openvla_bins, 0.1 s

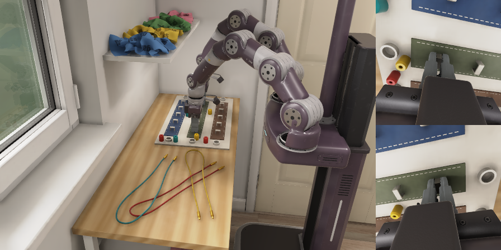R 75 -119 1736, -2 89 46, 15 -45 88, 10. L 30 16 1472, -2 89 46, 15 -45 88, 10. Base. Camera 713, 0 -89 -46

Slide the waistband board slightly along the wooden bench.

132 128 127 128 129 129 19 131 128 127 129 130 128 20 128 128 128
